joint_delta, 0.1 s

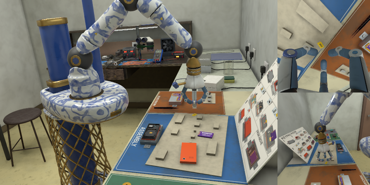R joints -40 43 0 97 5 41 -90, 430 327 49, -4 5 -100, -58 81 6, 29, tips 0 -26 133, 18 10 132, -18 10 132. Torso joints 540. Base. Camera 1035 -498 474, -73 61 -32, 66 74 -10

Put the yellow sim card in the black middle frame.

R487511485499489489515495t500505500i499499500m501499500 B500500500
